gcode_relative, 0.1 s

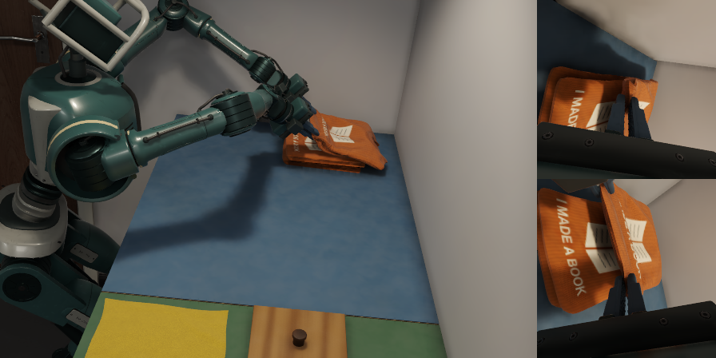R 644 94 900, 77 17 -61, 63 -20 75, 6. L 680 230 900, 76 -2 -65, 64 -19 75, 7. Base. Camera 65 -1418 1708, 25 82 -51, 97 -25 8

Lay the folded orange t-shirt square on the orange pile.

T1 G91 G1 X-5.2 Y1.3 Z-3.8 A0.2 B1.2 C-0.2 S3.4
T2 G91 G1 X-5.2 Y1.1 Z-3.7 A0.3 B1.0 C0.0 S4.4
